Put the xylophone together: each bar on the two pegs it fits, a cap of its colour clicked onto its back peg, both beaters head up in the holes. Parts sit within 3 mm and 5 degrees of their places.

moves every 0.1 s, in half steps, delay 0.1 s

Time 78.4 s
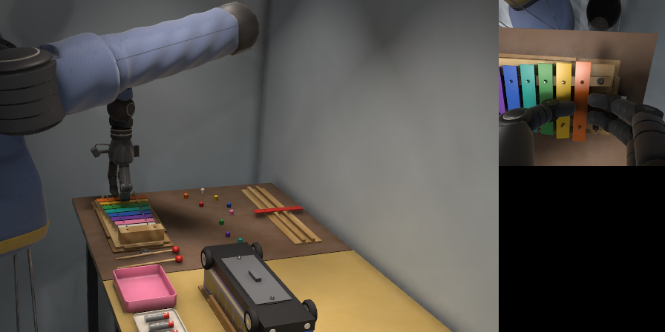C518 R420670692502600495464506593018t500478658i515519661m485519660e493539635

hold
Rt500497501
R500490500
R500472500
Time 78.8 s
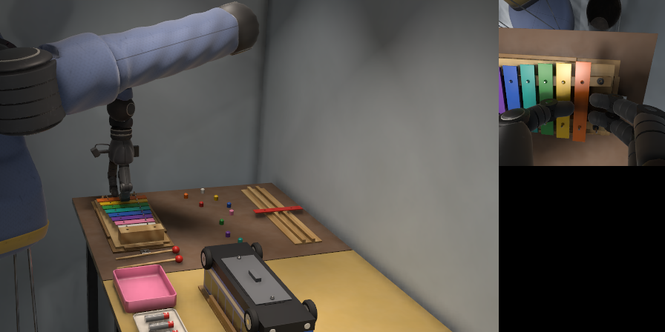C518 R420670692502600495464506593022t500476658i515521661m485521661e493539635

R522458501i500502500m500502500
R560456501t500501500
R595468505e551472448
R614484505e556482444
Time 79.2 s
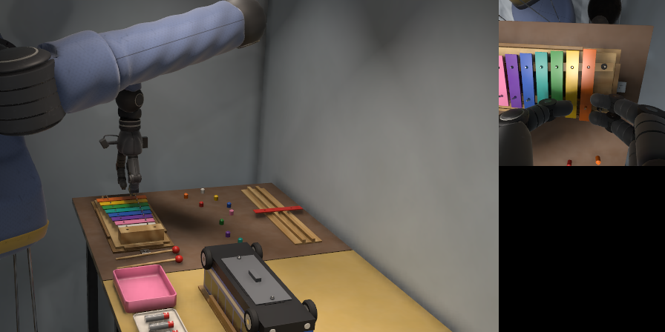C518 R428663693502600495464505593025t500475659i515522661m485523661e497534631

R623494505503500501500e557492441
R626498506
R626496506
R624496507502502499500
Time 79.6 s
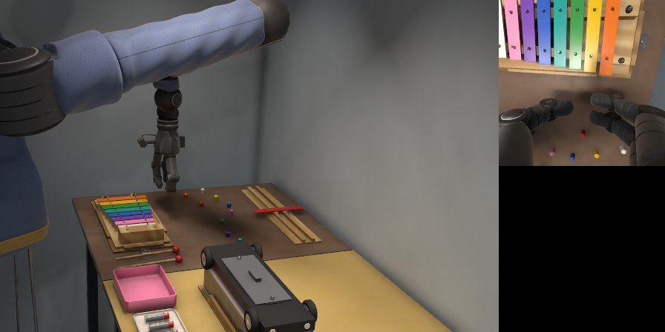C518 R455662694501600496464504593025t500476659i515523661m485523661e509531618

R623496505e538498452
R623496505502500499500e534496454
R624494507504500498500e531500457
R626496506e528504461
